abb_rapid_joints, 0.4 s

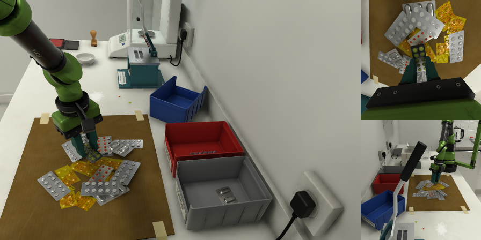R joints -14 22 10 116 -28 45 -54, 365 127 65, 12 -7 -99, -97 20 -13, 25. Camera 27 -295 539, 73 37 -58, 52 -84 12
MoveAbsJ [-14.4,21.7,9.8,116.2,-28.1,45.3,-54.4], vmax, fine, tool0;
g_MoveTo 25.3;

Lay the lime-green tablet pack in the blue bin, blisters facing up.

MoveAbsJ [-13.4,24.1,7.6,109.2,-26.8,45.9,-49.9], vmax, fine, tool0;
g_MoveTo 24.1;
